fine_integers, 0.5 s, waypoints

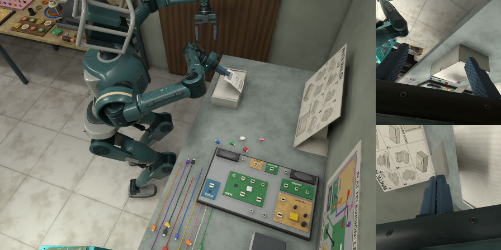R 526 36 878, 79 -37 -50, -45 20 -87, 0. L 470 336 871, -6 -53 -85, 99 -13 0, 85. Base. Camera 305 -946 1876, 0 58 -81, 99 -11 -7
52622,3643,87847,-12607,19640,-11486,0,46953,33602,87102,20341,17901,-5825,8456,0,0,0

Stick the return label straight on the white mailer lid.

52579,6944,86999,-12638,19593,-11436,0,46948,33590,87110,20335,17897,-5831,8456,0,-4,-2
